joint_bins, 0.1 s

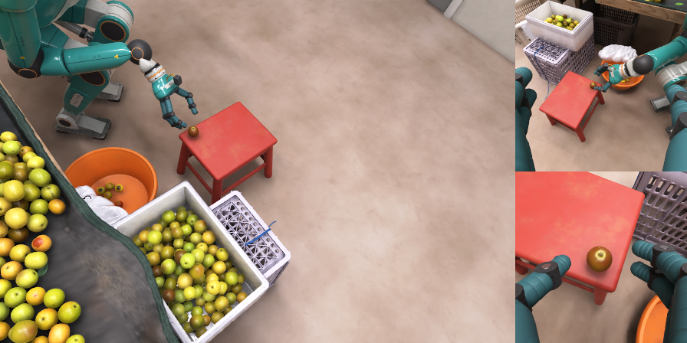R joints 23 -1 -12 119 -45 -66 129, 467 -225 336, 64 -38 -67, -38 -91 16, 60, tips 0 -39 145, 12 38 147, -12 38 147. L joints 96 53 -16 96 -64 91 -138, 539 51 739, -27 -81 -52, -94 34 -5, 126, tips 0 75 145, 12 -74 147, -12 -74 147. Torso joints 109. Camera 625 -918 1241, 8 50 -86, 99 7 14

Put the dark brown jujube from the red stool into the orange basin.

130 129 131 121 129 133 131 101 128 128 128 128 128 128 128 128 128 128 128 128 128 128 128 128 255 128 128 128 128 128 128 128 128 128 128
